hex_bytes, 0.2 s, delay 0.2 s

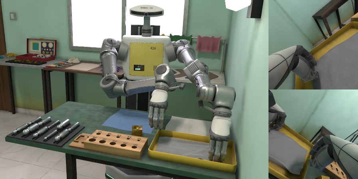R 115 439 997, -5 99 -16, -29 -17 -94, 15, tips 16 35 134, 25 66 135, 7 66 135, -11 68 131. L 311 502 874, 0 100 0, 29 0 96, 24, tips 15 -30 134, 25 -71 135, 6 -70 135, -11 -70 132. Base. Camera 1303, 1 28 96, 100 -2 0

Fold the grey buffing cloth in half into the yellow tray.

800800800800800800D91800800800800800800800800800800800800800800800800800800E8E80A7DF80180082D80080082880080082D800800800800
